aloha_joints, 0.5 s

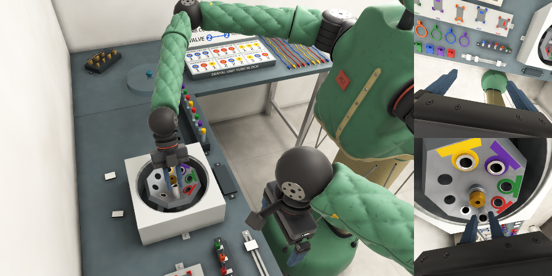R joints 92 33 -103 102 -78 50 -27, 764 46 141, 0 50 -87, -100 0 -1, 25. L joints 109 71 -94 123 102 -98 52, 609 377 350, 0 0 -100, 0 -100 0, 110. Torso joints 688. Base. Camera 853 607 947, -23 -65 -73, -95 31 2
[1.900, 1.244, -1.637, 2.146, 1.788, -1.715, 0.915, 1.00, 1.613, 0.571, -1.795, 1.783, -1.361, 0.880, -0.466, 0.23, 0.688, 0.000, 0.000, 0.000]

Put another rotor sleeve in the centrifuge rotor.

[1.902, 1.243, -1.637, 2.147, 1.789, -1.716, 0.916, 1.00, 1.590, 0.537, -1.819, 1.762, -1.386, 0.841, -0.455, 0.32, 0.688, 0.000, 0.000, 0.000]
